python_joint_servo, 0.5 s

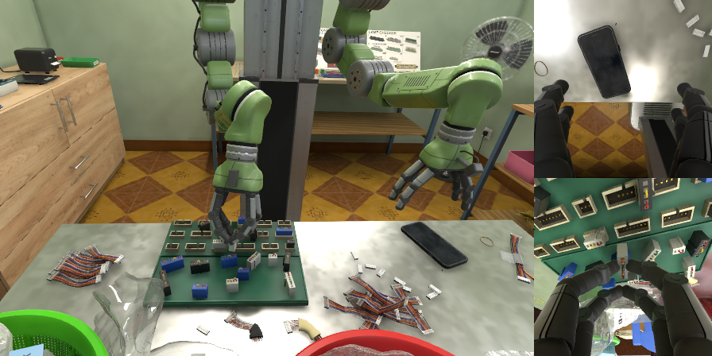R joints -14 -5 26 93 132 113 78, 544 -133 84, 40 -10 -91, 24 97 0, 5, tips 18 -10 146, 18 11 146, -18 4 145, -18 -6 145. L joints 15 -22 80 50 129 137 -157, 467 302 117, 0 0 -100, 0 -100 0, 126, tips 18 74 147, 18 -74 147, -18 -74 147, -18 74 147. Torso joints 694. Base. Camera 998 -104 490, -85 6 -51, 5 100 4
right.servo_j([-0.241, -0.086, 0.461, 1.626, 2.296, 1.980, 1.359])
right.gripper.move(0.005)
right.move_thumb(0.018, -0.010, 0.146)
right.move_index(0.018, 0.011, 0.146)
right.move_middle(-0.018, 0.004, 0.145)
right.move_ring(-0.018, -0.006, 0.145)
left.servo_j([0.264, -0.389, 1.392, 0.866, 2.244, 2.382, -2.732])
left.gripper.move(0.126)
left.move_thumb(0.018, 0.074, 0.147)
left.move_index(0.018, -0.074, 0.147)
left.move_middle(-0.018, -0.074, 0.147)
left.move_ring(-0.018, 0.074, 0.147)
torso.move(0.694)
base.move(0.000, 0.000, 0.000)

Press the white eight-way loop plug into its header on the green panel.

right.servo_j([-0.140, -0.243, 0.528, 1.717, 2.662, 1.967, 0.543])
right.gripper.move(0.000)
right.move_thumb(0.019, 0.016, 0.129)
right.move_index(0.018, -0.027, 0.120)
right.move_middle(-0.018, -0.031, 0.119)
right.move_ring(-0.018, 0.029, 0.119)
left.servo_j([0.263, -0.378, 1.357, 0.892, 2.240, 2.387, -2.735])
torso.move(0.697)
